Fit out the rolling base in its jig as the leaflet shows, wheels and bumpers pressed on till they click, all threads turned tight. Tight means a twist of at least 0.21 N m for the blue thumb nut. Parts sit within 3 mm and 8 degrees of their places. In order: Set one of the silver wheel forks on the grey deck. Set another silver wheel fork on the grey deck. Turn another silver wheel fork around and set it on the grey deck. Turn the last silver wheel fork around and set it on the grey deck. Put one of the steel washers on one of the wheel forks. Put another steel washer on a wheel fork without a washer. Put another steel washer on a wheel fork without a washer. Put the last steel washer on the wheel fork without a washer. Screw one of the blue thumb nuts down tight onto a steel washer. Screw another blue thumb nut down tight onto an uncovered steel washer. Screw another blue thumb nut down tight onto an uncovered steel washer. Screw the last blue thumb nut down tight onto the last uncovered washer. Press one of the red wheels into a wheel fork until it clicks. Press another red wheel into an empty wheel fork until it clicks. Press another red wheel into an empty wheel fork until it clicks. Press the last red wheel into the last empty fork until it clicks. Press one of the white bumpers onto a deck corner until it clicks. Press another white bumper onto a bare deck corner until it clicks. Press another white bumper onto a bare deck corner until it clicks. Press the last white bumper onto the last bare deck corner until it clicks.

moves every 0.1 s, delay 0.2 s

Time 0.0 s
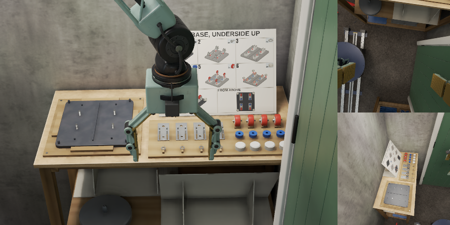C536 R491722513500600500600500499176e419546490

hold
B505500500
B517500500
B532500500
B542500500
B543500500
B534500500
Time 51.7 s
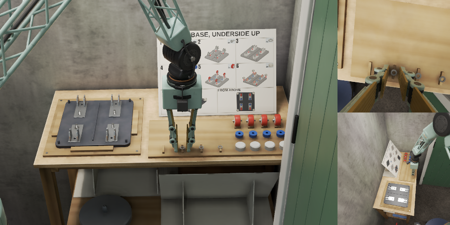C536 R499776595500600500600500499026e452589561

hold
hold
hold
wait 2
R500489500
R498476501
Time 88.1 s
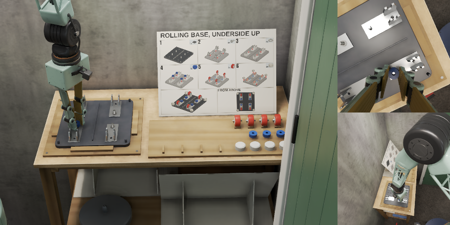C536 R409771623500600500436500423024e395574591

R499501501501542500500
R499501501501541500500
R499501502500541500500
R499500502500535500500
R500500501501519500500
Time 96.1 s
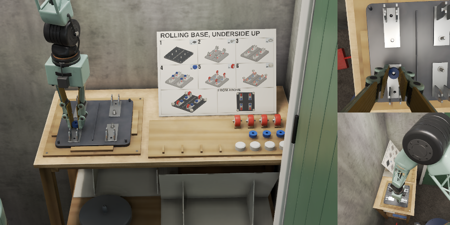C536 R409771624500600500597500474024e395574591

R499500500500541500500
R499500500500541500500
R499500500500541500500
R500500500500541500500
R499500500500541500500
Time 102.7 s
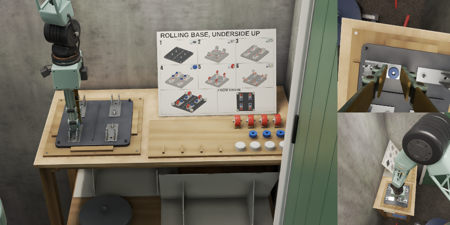C536 R409771624500600500493500600034e395574591

R500500500500478500500
R500500500500492500500
hold
R500500500501501500480
hold
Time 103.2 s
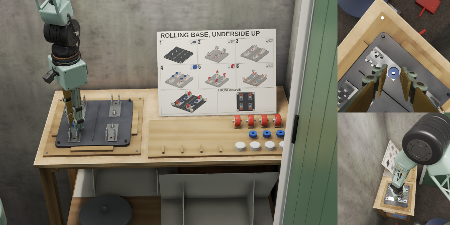C536 R409771624500600500445500583034e395574591

R500500500500500500500
hold
hold
hold
R500500500500504500500
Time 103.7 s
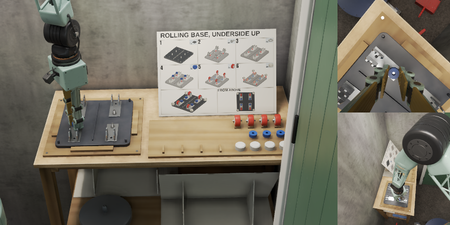C536 R409771624500600500445500584025e395574591

R500500500500519500500
R500500500500533500500
R500500501500540500500
R500500500500541500500
R500500500500542500500
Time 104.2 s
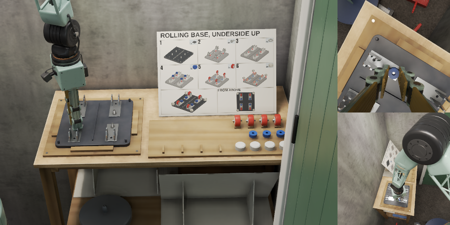C536 R409771624500600500468500595024e395574591

R500500500500541500500
R500500500500541500500
R500500500500541500500
R500500500500541500500
R500500500500541500500
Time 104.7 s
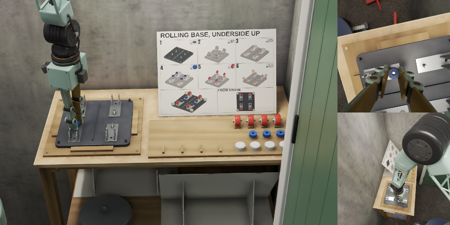C536 R409772624500600500542500591024e395574591

R500500500500541500500
R500500500500541500500
R500500500500541500500
R500500500500541500500
R500500500500541500500
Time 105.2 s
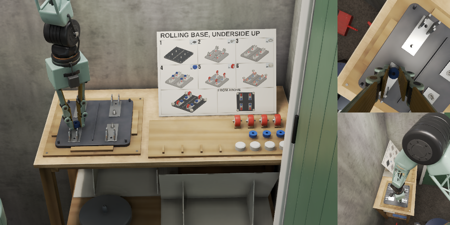C536 R409772624500600500593500538024e395574591

R500500500500541500500
R500500500500541500500
R500500500500541500500
R500500500500541500500
R500500500500541500500
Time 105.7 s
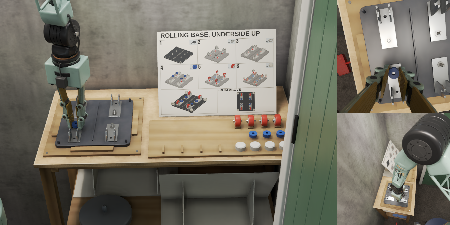C536 R409772624500600500593500464024e395574592

R499500500500541500500
R499500500500541500500
R499500500500541500500
R499500500500541500500
R499500500500541500500
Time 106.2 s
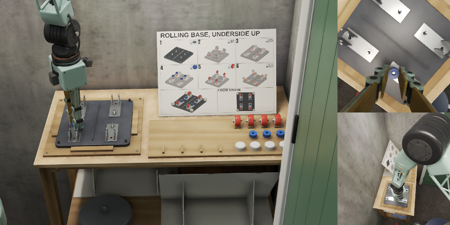C536 R409772624500600500543500410024e395575591

R499500500500541500500
R499500500500541500500
R499500500500541500500
R499500500500541500500
R499500501500541500500
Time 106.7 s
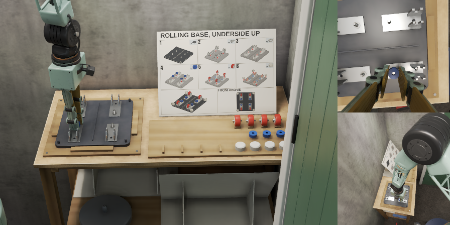C536 R409772624500600500470500405024e395575591

R499500501500541500500
R499500501500541500500
R499500501500542500500
R499500501500541500500
R500500501500541500500
